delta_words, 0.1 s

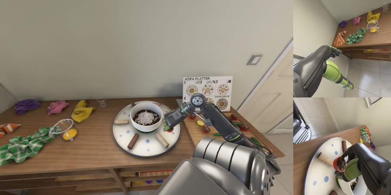R 128 476 341, -13 96 25, -88 0 -47, 29, tips 15 15 124, 15 74 125, 7 43 69, -10 40 61, -22 40 56. L -511 146 -161, 0 100 0, 64 0 -77, 96, tips 15 12 123, 21 -106 124, 4 -106 125, -13 -107 122, -28 -104 102. Base. Head -40 37. Camera 615, 0 60 80, 100 0 0

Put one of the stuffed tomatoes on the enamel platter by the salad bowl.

R left 53 down 11 near 11 ccw 9 close 15t500505499i500496500m500500501r500500501l500500500 L right 0 B500500500
